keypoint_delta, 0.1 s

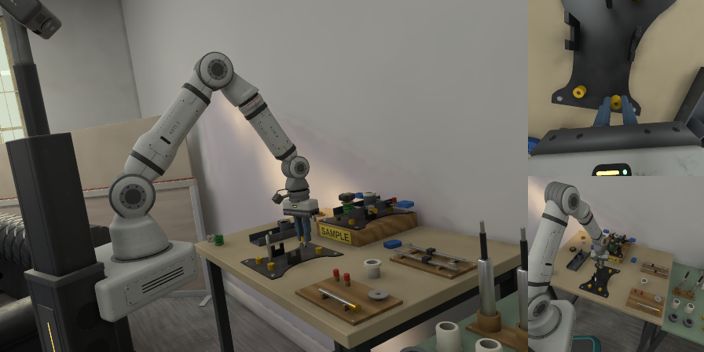R 75 378 1252, 0 100 0, -69 0 72, 18. Base. Camera 417, -2 13 99, 99 14 0

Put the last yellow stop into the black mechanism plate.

R500505500488499513512499487
